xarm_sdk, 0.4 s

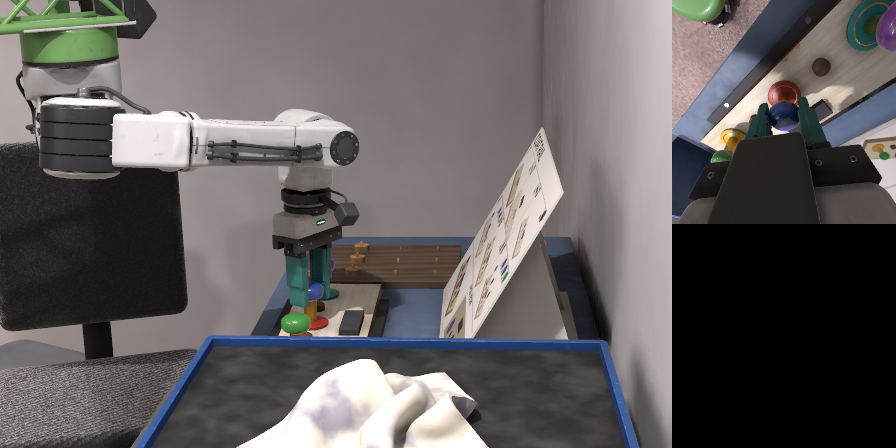R 547 -309 68, 0 0 -100, 94 34 0, 36. Base. Camera -185 -1632 572, 49 83 -26, 86 -51 -3
arm.set_servo_cartesian([546.6, -309.2, 68.0, -179.8, 0.0, 109.8])
arm.set_gripper_position(327)
base.move(0.0, 0.0, 0.0)

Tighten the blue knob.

arm.set_servo_cartesian([546.7, -309.5, 68.9, -179.8, 0.0, 59.0])
arm.set_gripper_position(3)
base.move(0.0, -0.1, 0.0)
